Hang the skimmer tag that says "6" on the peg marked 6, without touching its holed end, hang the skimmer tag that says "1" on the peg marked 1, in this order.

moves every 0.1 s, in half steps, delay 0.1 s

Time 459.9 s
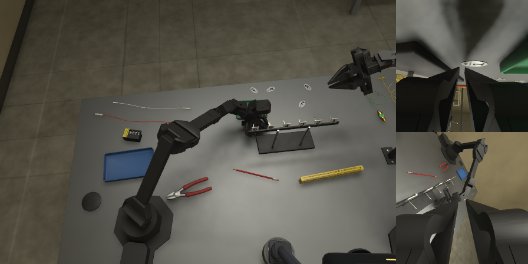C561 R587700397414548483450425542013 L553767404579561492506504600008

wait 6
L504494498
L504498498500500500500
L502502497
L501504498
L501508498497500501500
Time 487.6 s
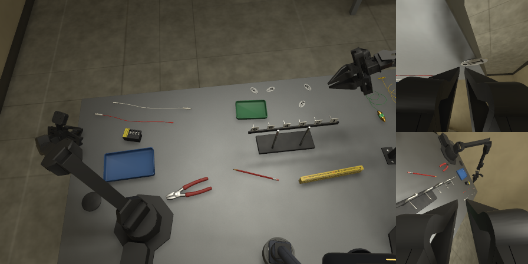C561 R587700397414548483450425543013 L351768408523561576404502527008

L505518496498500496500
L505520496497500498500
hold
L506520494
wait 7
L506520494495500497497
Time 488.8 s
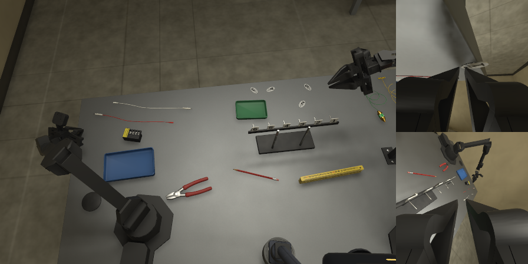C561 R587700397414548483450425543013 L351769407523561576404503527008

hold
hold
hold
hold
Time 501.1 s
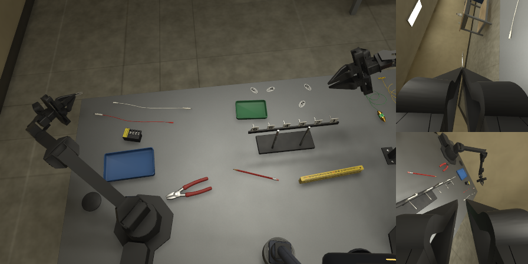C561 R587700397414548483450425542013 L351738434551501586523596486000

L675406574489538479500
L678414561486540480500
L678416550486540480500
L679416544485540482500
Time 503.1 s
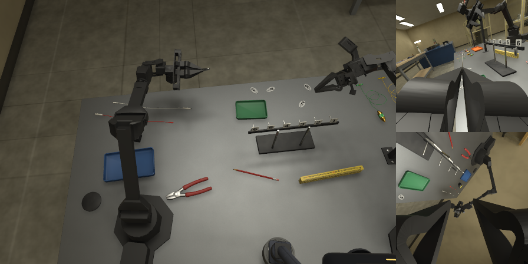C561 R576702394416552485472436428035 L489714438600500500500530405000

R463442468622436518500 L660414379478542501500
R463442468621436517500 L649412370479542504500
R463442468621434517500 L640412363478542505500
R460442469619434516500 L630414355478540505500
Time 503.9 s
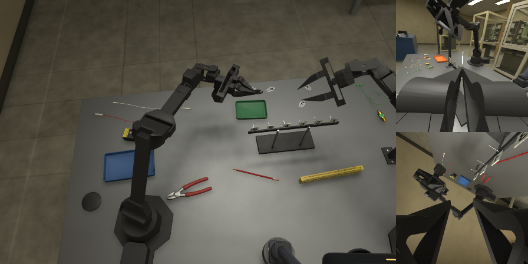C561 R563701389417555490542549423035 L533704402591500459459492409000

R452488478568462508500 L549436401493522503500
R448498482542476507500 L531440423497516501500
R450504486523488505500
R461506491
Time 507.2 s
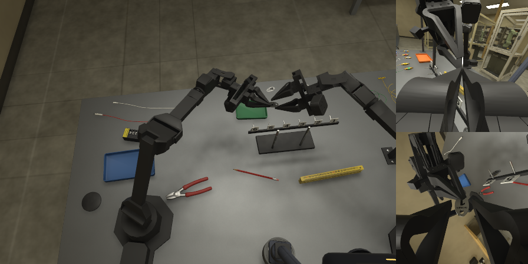C561 R543707384416554492552575459032 L541701389586500448449483416000

hold
R496478495502498504497
R496478495
R496478495502500504497
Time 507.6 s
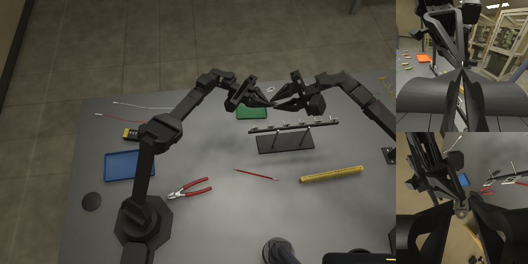C561 R543707384416554491553575460026 L541701389586500448449483416000

hold
R496478495502500504497
hold
hold
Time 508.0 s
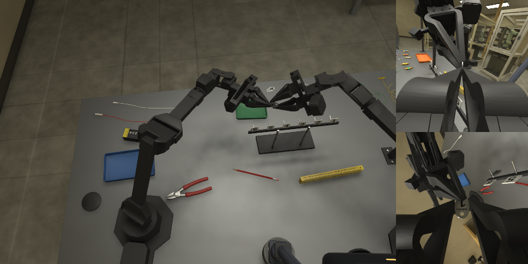C561 R542707384416554491553575460022 L541701389586500448449483416000

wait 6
L493454484509502494516
hold
hold
hold
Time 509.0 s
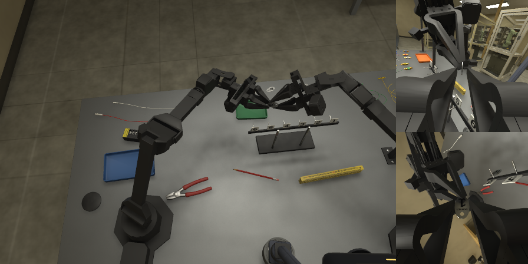C561 R542707384416554491553575460022 L541701389586500448449483416015

L487454490509500494500
L476454502
L460454516507498492500
L442450530507496492500
R508484502506498501500 L437450534
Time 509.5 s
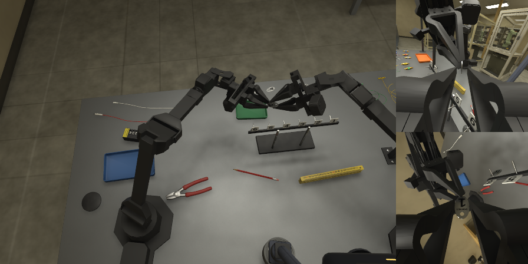C561 R542707384416554491553575460022 L540701389585500448449483416016

R527496514512494496500 L440452529507496492500
R552512529520488486500 L454456519
R580532546528482477500 L470460507
R605548554530478469500
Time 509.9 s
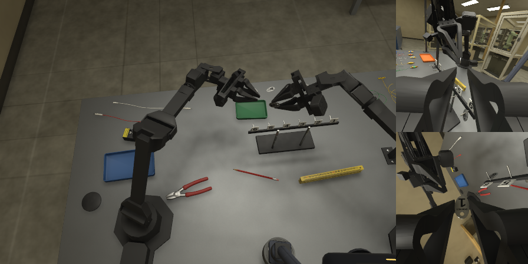C561 R545709385418557490556575465022 L531700396587499450451483415016

R629560557531474465500
R645564558528470461500
R655564557524468461500
R655560552518470459500
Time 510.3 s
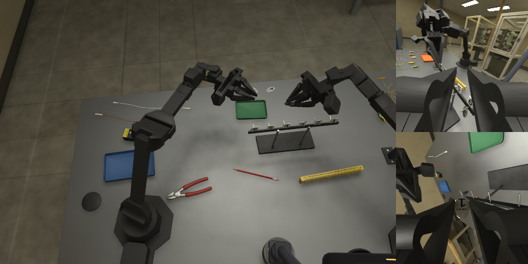C561 R562719393432573490573567486022 L530700396587498450451483415016

R651546545514470462500
R636534534509474466500
R613524522505478473500
R586522508498484480500
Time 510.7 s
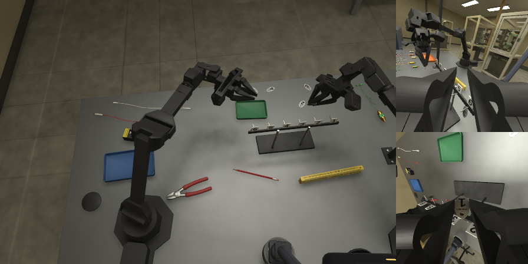C561 R586730400452586485587549504022 L530700396587498450451483415016

R562530491488488488500
R542536477481492493500
R528538470477496495500
R517530473479498499500
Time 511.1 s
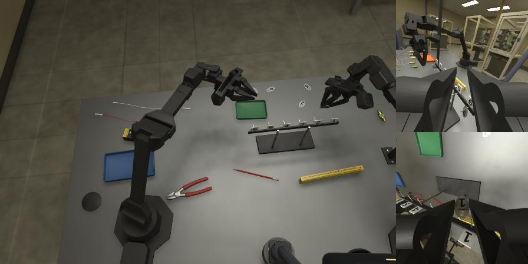C561 R597736400462590478591541509022 L530700396587498450451483415016

R509514482
hold
hold
R501492498499498502500
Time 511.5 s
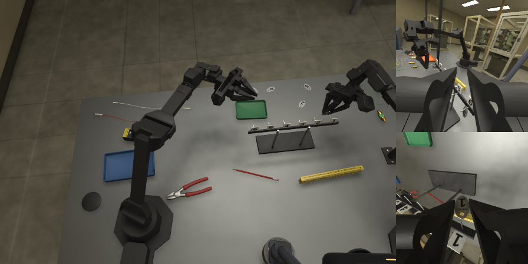C561 R599741397463588469591541506022 L530700396587498450451483415016

hold
hold
hold
hold
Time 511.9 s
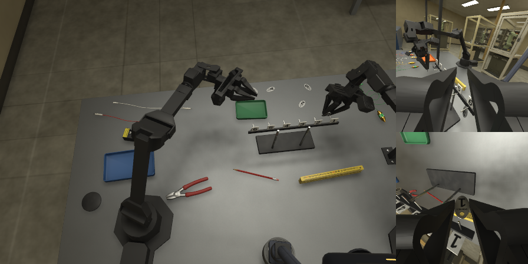C561 R600742396463587468591540506022 L530699396587498450451483415016

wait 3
R497482498500500504500
R495478492498500508500
R493476489495498509500
R494476487494498510500
R496478488495498509500
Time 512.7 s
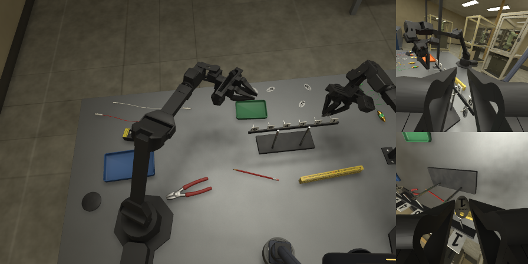C561 R599741395462586466591542505022 L530699396587498450451483415016

R496480491496500507500
hold
R500484496500500504500
hold
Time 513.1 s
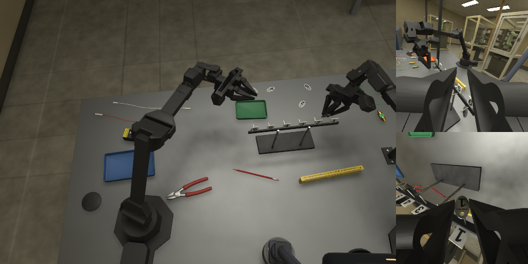C561 R598740394460584463589545505022 L530699396587498450451483415016

R501484498
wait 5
R502482497501498503500
R502480492499498502500
R503482490497498501500
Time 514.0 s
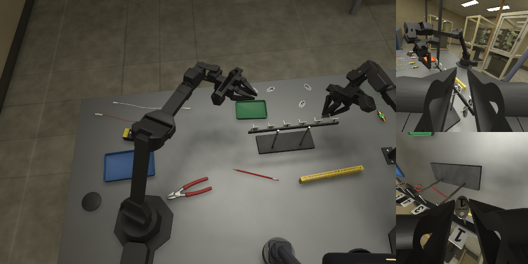C561 R598740393459583462589545504022 L530699396587498450451483415016

R502484492497498501500
R502484492
R501486494499498502500
hold
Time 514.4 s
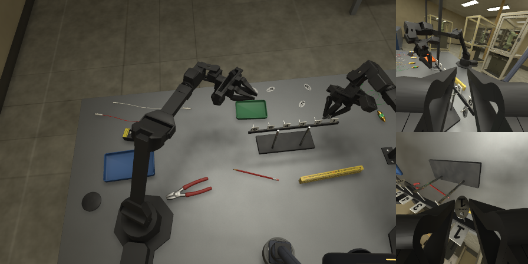C561 R599740392460582460589545504022 L530699396587498450451483415016

hold
hold
R499486497501500503500
hold
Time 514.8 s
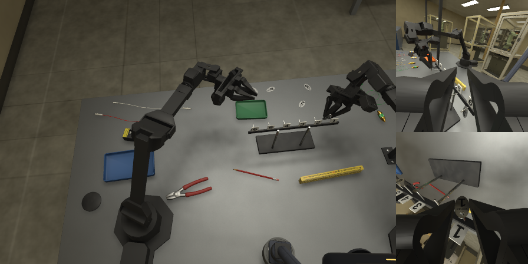C561 R599740392461582459589545504022 L530699396587498450451483415016

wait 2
R501486498501500503500
hold
R499486497
R499488495498500503500
R498488492
R499488490496500502500
R500488488496498502500
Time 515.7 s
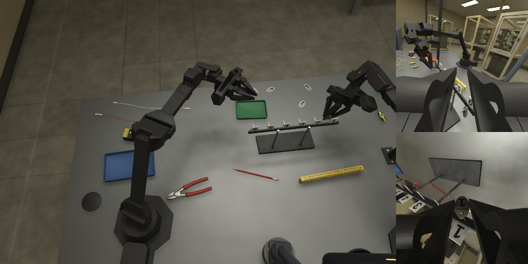C561 R599740391460582458589546504022 L530699396587498450451483415016

R501486487495498501500
R500488484493498503500
R500488484493498503500
R500488488495498501500
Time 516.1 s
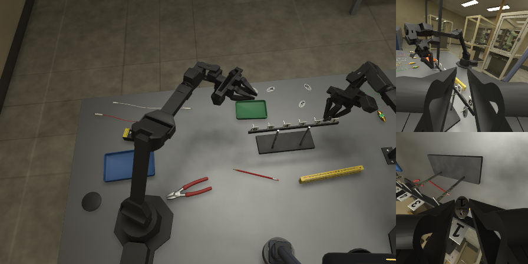C561 R599740390460580455589546503022 L530699396587498450451483415016

hold
R500486496
R498488499501500503500
hold
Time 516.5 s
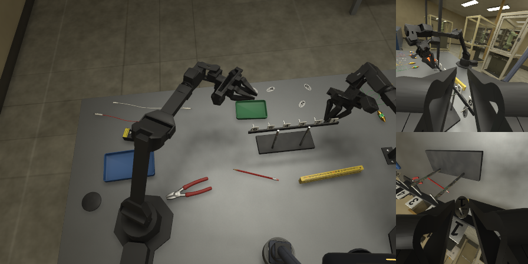C561 R599740388461579452589546503022 L530699396587498450451483415016

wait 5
R500488500501500503527
hold
hold
hold
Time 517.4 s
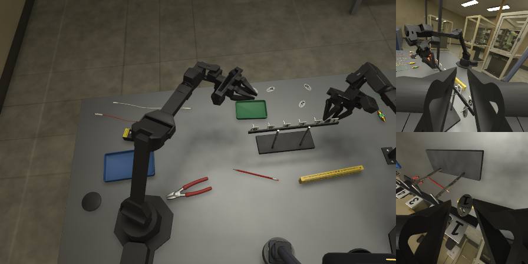C561 R599740388461578452589546503038 L530699396587498450451483415016

hold
hold
R499488502503500502500
R505470508512502500500
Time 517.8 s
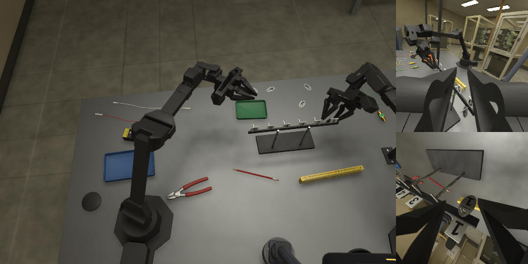C561 R599740388461578452589546502049 L530699396587498450451483415016

R511448516525504497500
R516430524535506496500
R519410526543508495500
R523392528546508498500
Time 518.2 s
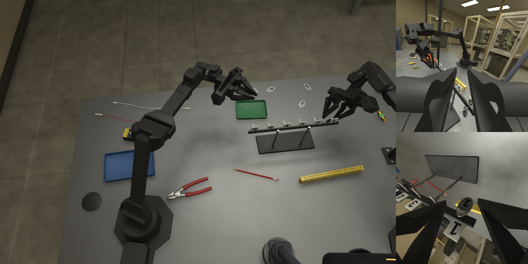C561 R600740390463582457590543504049 L530699396587498450451483415016

R527382528549508497500
R527382526546508498500
R523388521543508498500
R515406514533506499500
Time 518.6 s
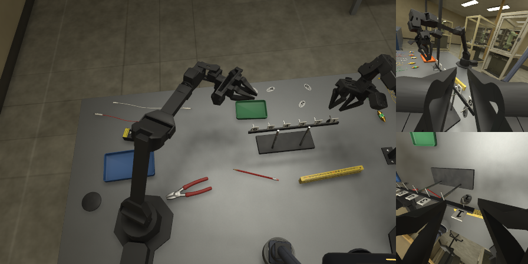C561 R604730394465590475592538508049 L530699396587498450451483415016

R508424507
R503440502517502503500
R500446500
hold
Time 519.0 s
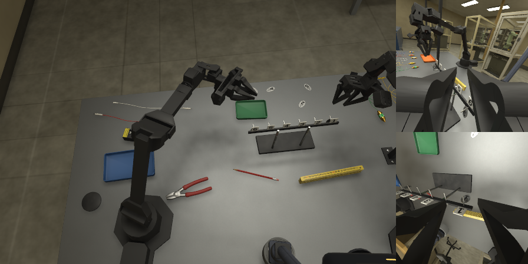C561 R606725396466593484593535510049 L530699396587498450451484415016

hold
hold
hold
hold
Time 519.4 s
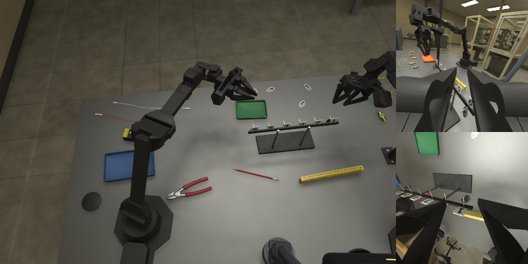C561 R606725396466593484593535510049 L530699396587498450451484415016

hold
hold
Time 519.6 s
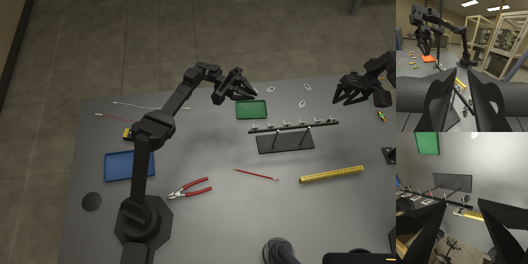C561 R606725396466593484593535510049 L530699396587498450451484415016

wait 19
R499452497
done
